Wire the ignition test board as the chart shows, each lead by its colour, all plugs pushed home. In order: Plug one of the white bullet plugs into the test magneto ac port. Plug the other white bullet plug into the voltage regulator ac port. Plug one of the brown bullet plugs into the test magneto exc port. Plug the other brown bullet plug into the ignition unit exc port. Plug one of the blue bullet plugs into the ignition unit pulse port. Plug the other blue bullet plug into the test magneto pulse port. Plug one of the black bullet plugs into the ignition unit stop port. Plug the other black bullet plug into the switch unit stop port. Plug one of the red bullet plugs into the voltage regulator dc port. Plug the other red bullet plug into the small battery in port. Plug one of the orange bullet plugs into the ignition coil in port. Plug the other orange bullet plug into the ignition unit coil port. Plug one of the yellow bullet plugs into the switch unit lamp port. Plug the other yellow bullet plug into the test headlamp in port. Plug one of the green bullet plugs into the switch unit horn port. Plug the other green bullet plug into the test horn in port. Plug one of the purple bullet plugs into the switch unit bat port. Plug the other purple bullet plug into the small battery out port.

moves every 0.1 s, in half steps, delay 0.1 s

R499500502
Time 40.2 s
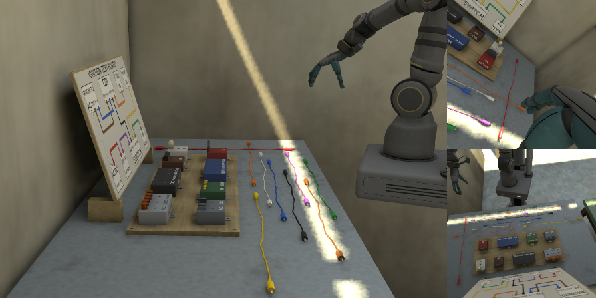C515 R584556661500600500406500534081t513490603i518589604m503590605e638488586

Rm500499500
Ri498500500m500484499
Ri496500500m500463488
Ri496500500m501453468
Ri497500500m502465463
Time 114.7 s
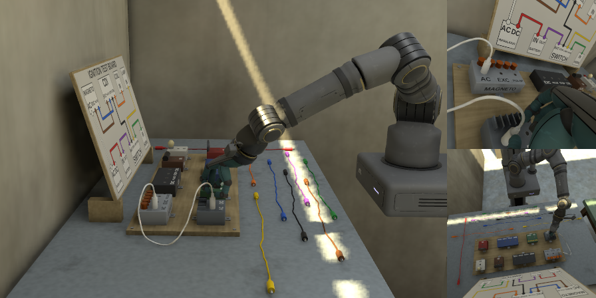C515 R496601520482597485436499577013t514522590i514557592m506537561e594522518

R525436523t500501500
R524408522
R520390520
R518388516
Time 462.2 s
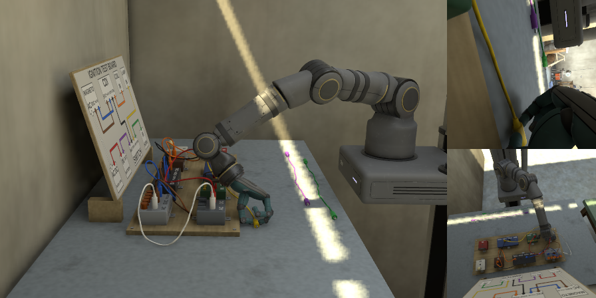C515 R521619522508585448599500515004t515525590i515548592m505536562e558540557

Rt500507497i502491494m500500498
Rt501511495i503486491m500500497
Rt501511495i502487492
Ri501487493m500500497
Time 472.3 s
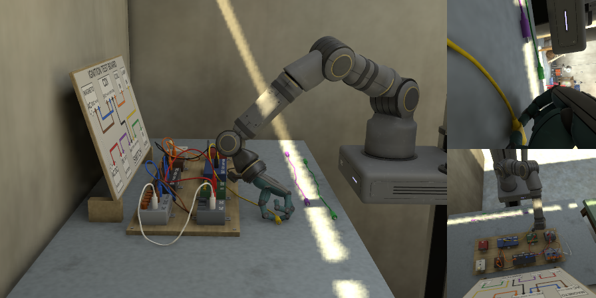C515 R534618527505585448599500510003t515527590i516548592m505537553e565526555

R499482502
R499478502
R501474503
R501474503
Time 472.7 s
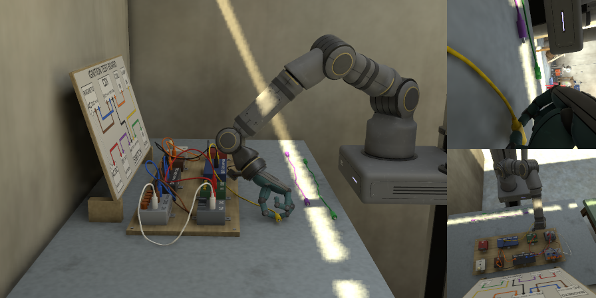C515 R534616527505585448599500510003t515527590i516548592m505537553e565525556

R501480503
hold
hold
hold
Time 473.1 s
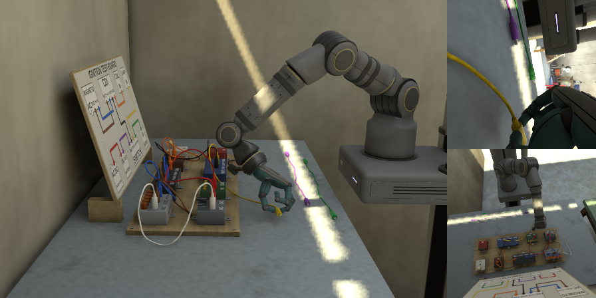C515 R534613527505585448599500510003t515527590i516548592m505537553e566523556

hold
R499470502
R499442502
R499412502
R502400501
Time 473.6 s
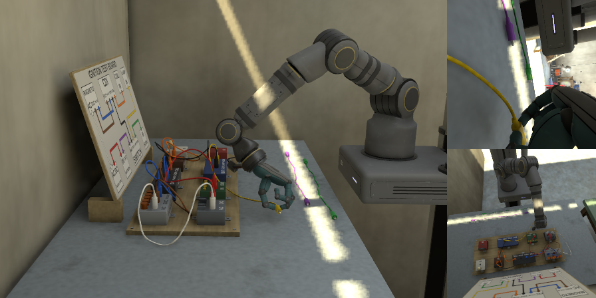C515 R534610527505585448599500510003t515527590i516548592m505537553e567521557

R502404501
R502416501
R502442501
R499468502
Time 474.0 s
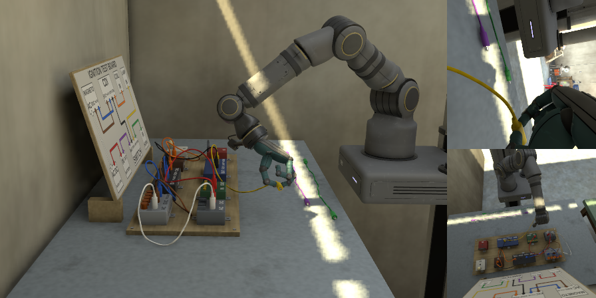C515 R534596527505585448599501510003t515527590i516548592m505537553e571513559

hold
hold
hold
hold
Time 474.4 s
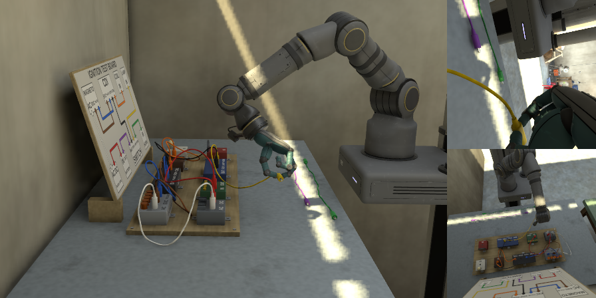C515 R534592527505585448599500510003t515527590i516548592m505537553e572512560

hold
B500496500
B500485500
B500469500
B500454500
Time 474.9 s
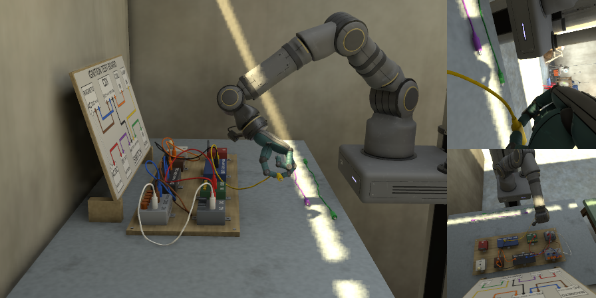C515 R534592530505585448599500510003t515527590i516548592m505537553e572512562

B500444500
B500439500
B500440500
B500447500
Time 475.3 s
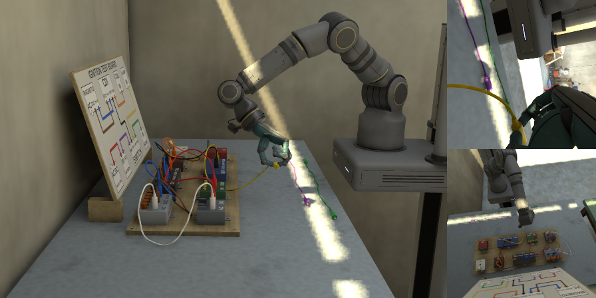C515 R534592553505585448599500510003t515527590i516548592m505537553e572512582

B499459500
B499474500
hold
hold
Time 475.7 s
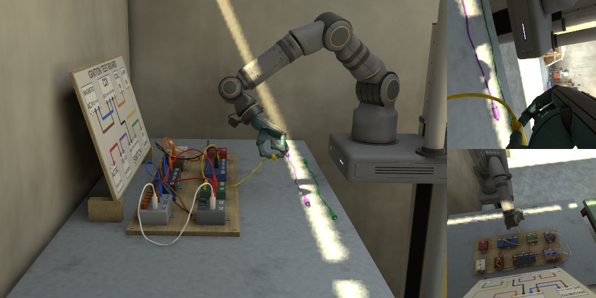C515 R534592568505585448599500510003t515527590i516548592m505537553e573512599

hold
hold
hold
hold
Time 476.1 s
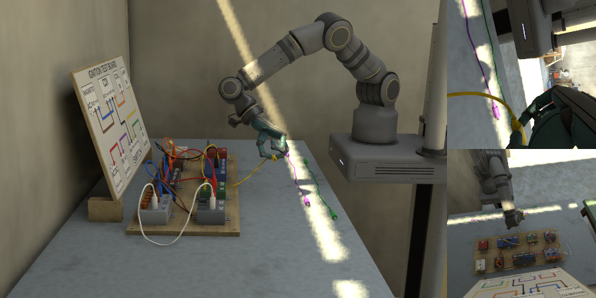C515 R534592567505585448599500510003t515527590i516548592m505537553e573512600

hold
R495468508502498501500
R489438517507496504500
R480408528517492511500
R472394537528488515500
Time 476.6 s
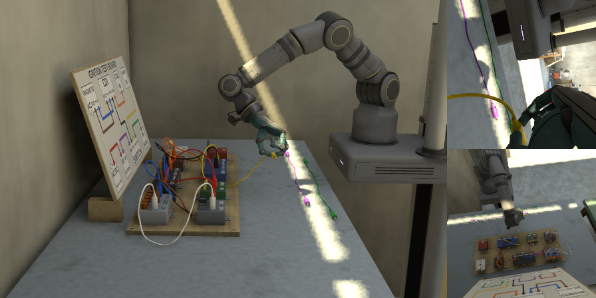C515 R534589568505586449599501511003t515527590i516548592m505537553e573511600

R463394547537484521500
R455402559541482521500
R445418572542480524500
R439436582543480522500t501515493i503485490m500501499
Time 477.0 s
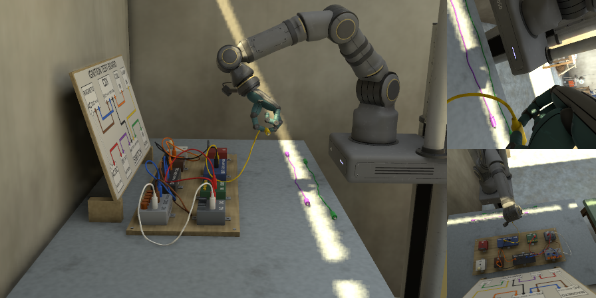C515 R529574575500593463598508519003t515527590i516548592m505537553e577507601

R432454589543480525500
R431468594543480525500
R429482597543480525500
R429490597543480525500
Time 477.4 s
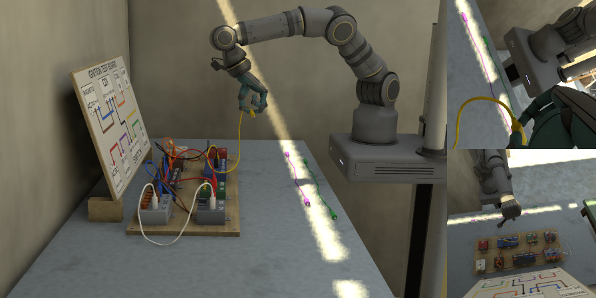C515 R519566588490598484594514531003t515527591i516548592m505538552e575508601

R426496598544480523500
R426498598543480522500
R426500598542480524500
R428502599543480525500
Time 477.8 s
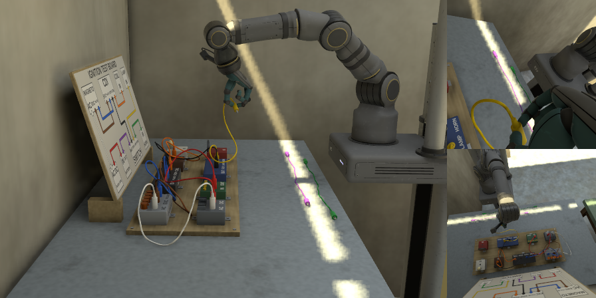C515 R507564603479598504588517544003t515527591i516548592m505538552e572511601

R428502599543480525500
R428504599543480525500
R426510598543480525500
R428516599543480525500
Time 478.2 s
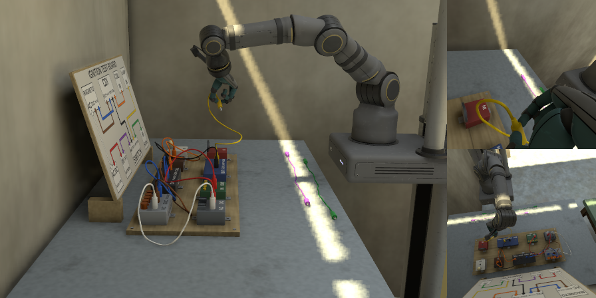C515 R496565618465591522581517557003t515527591i516548592m505538552e570515600

R430530595543480525500
R432542592543480525500
R440564583543480525500
R449584569542480524500
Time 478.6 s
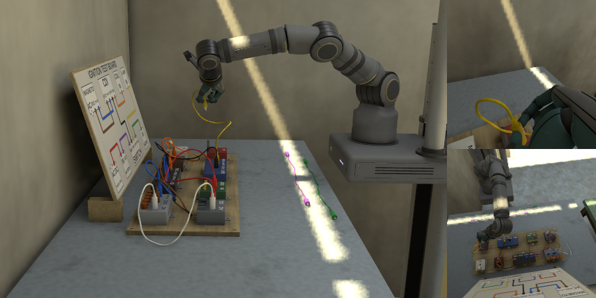C515 R485568633452579538572512568003t515527591i516548592m505538552e567519599

R463604555541478526500e492574450
R472616541541480526500e497602437
R478620531535482523500e500622436
R478612527530484519500e497636448
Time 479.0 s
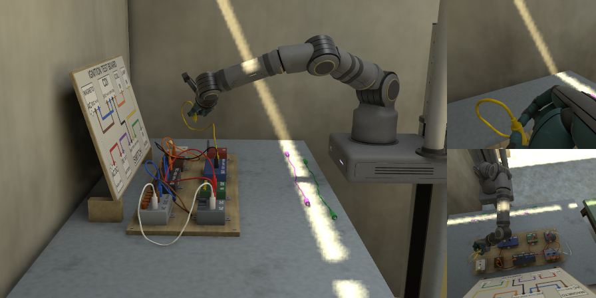C515 R477581643438563547564505577003t515527591i516548592m505538552e565529593

R482590521e493608474
R485564516e494576491
R491536511
hold
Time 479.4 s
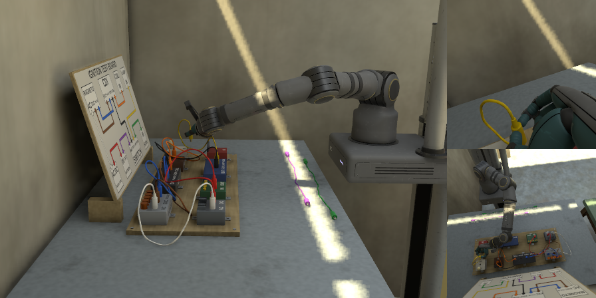C515 R474594646431551550558499581003t515527591i516548592m505538552e564547587

hold
hold
hold
R482500510502500501500
R462502519502500504500e476534530
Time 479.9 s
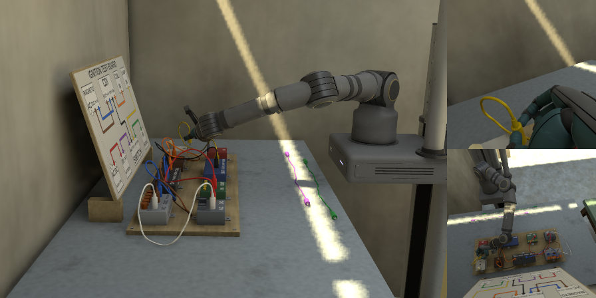C515 R473598647430551550558499582003t515527591i516548592m505538552e564549588

R447506528
R445510531502500504500
R459514524
R474516514
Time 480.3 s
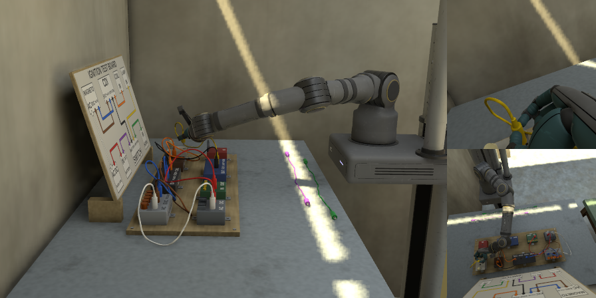C515 R467598650429549551558499581003t515527591i516548592m505538552e559554593

R489516507
R496514502
R499510502
R499508502
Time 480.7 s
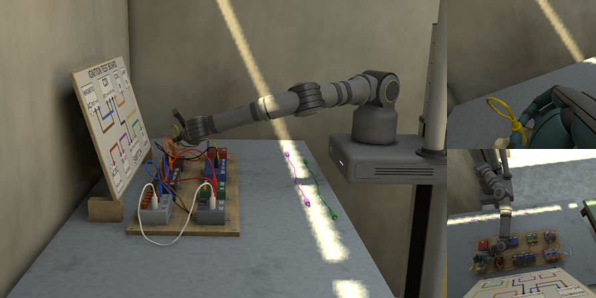C515 R464601652429548551558499581003t515527591i516548592m505538552e557557598

hold
hold
hold
hold
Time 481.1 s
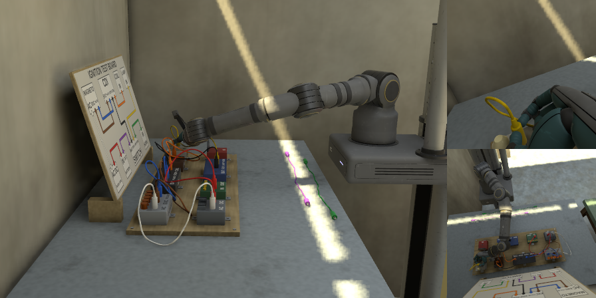C515 R463602652429548551558499582003t515527591i516548592m505538552e557558598

hold
Rt502517490i503484488
R502502501t503520488i504482486
Ri504481485
R502504501t503522487i505480485
R500506500
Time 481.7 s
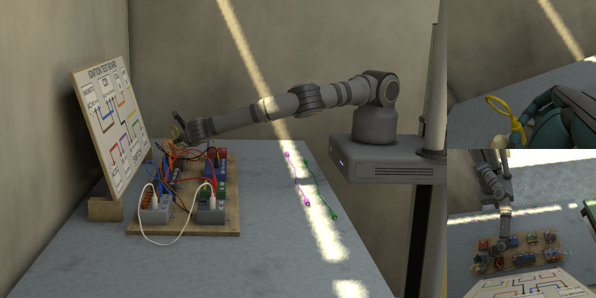C515 R464602652429548551558499582003t515527591i516548592m505538552e557558598

R500508500
R498510499
R497510501
hold
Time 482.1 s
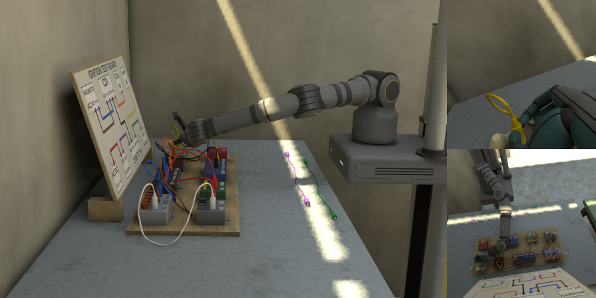C515 R464603652429548551558499581003t516527592i515548592m505538552e557559598

hold
R498506499
hold
hold
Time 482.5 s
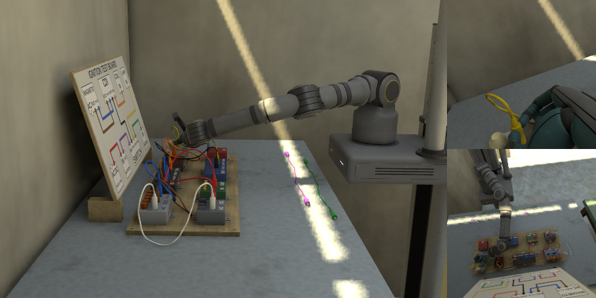C515 R464603652429548551558499581003t516527592i515548592m505538552e557559599

hold
hold
hold
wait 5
R498502499
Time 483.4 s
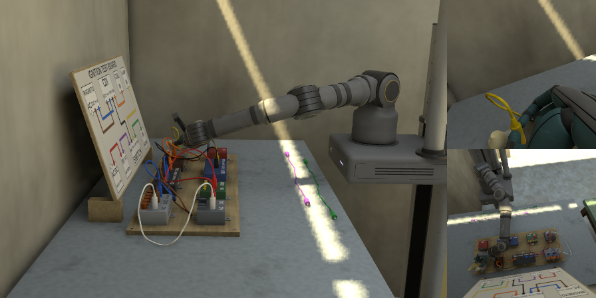C515 R464604652429548551558499581003t516527592i515548592m505538552e557559599

R498504499t501522485
R498506499
R497508501
R497508501
hold
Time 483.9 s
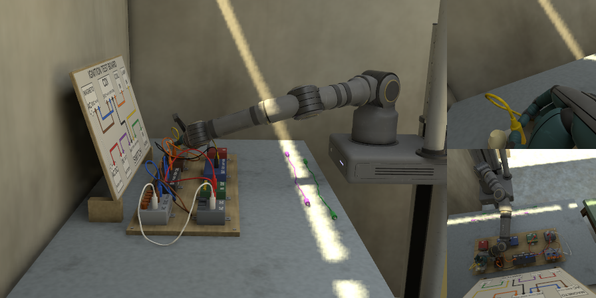C515 R464604652429548551558499581003t516527592i515548592m505538552e557560599

hold
hold
R497504501
R497502501
R498500499
R498496499
R498494499
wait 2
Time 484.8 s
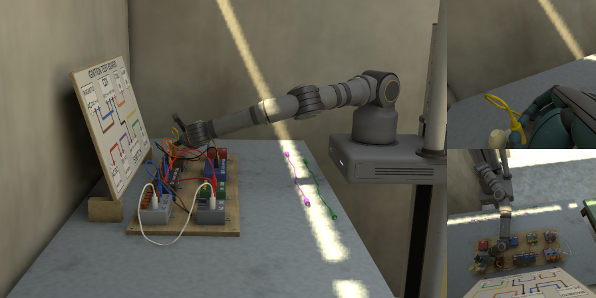C515 R464604652429548551558499581003t516527592i515548592m505538552e557559599

hold
Rt501512493i503488493
R500496500t501500500i500499500
R502498501t501499500i500501500
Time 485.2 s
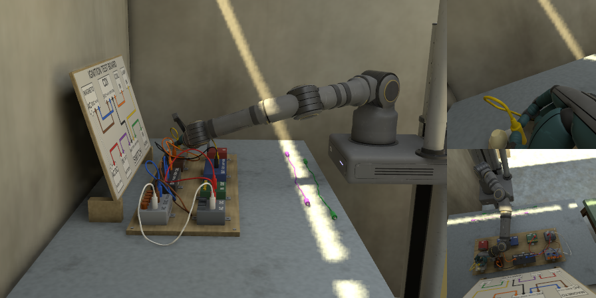C515 R463604651429548551558499581003t515528592i515548592m505538552e557559599

R502500501t501498500i500502499
R508498498t501497500i500502499
R513492494t501497500i500503500
R523478486t499494499i499507500m500499504
